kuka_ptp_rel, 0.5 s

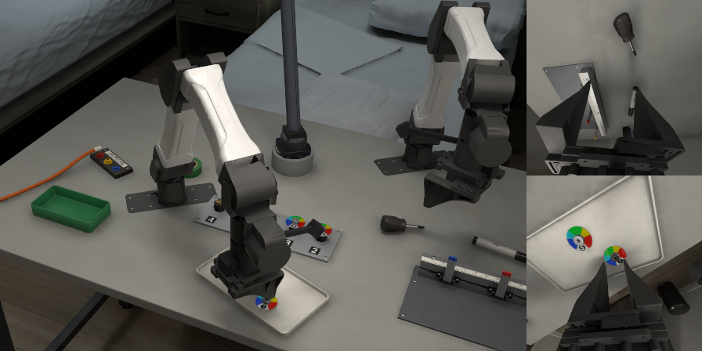R joints 11 26 91 63 90 83, 419 -185 39, 0 0 -100, 95 31 -1, 30. L joints 17 15 83 81 89 50, 351 172 139, 1 -1 -100, -54 84 -2, 75. Camera 1203 -438 861, -78 24 -57, 27 96 3

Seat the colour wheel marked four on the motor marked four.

R: PTP_REL {A1 -0.06, A2 1.01, A3 -0.54, A4 -0.11, A5 0.00, A6 0.10}
